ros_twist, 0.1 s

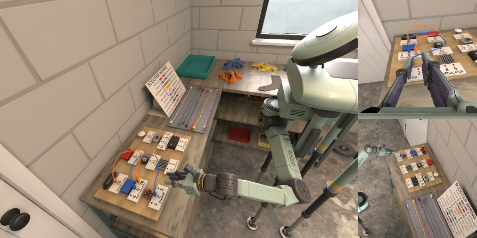R 630 473 167, 89 -8 -44, -12 -99 -6, 20. Base. Camera 439 808 812, 28 -71 -64, -94 -33 -5

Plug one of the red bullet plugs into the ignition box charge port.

twist: {linear: {x: 0.015, y: -0.171, z: 0.105}, angular: {x: 0.44, y: 0.41, z: -0.41}}
gripper: {position: 0.020}
cmd_vel: {linear: {x: 0.000, y: 0.000}, angular: {z: 0.00}}
